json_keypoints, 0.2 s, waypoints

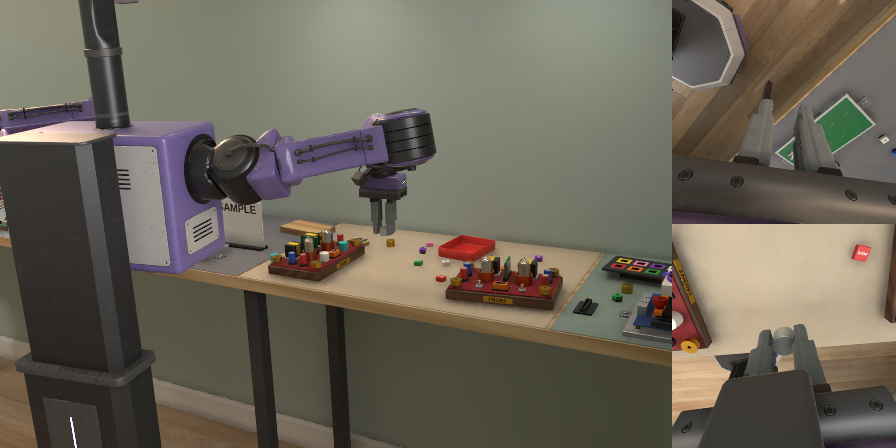R 447 -381 129, 0 1 -100, -9 -100 -1, 21. L 390 290 184, -1 -1 -100, 92 38 -1, 23. Base. Camera -1060 -872 600, 89 36 -28, 36 -93 -5
{"right": {"points": [446.4, -381.6, 248.8, 448.6, -360.5, 128.9, 445.1, -401.1, 128.6]}, "left": {"points": [390.9, 291.2, 303.7, 410.3, 298.7, 183.5, 370.2, 282.1, 183.9]}, "base": [0.0, 0.0, 0.000]}

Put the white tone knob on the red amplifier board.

{"right": {"points": [425.8, -463.8, 248.8, 426.1, -454.0, 128.8, 424.3, -474.1, 128.8]}, "left": {"points": [390.1, 291.3, 303.4, 409.7, 299.5, 183.3, 369.6, 282.9, 183.5]}}
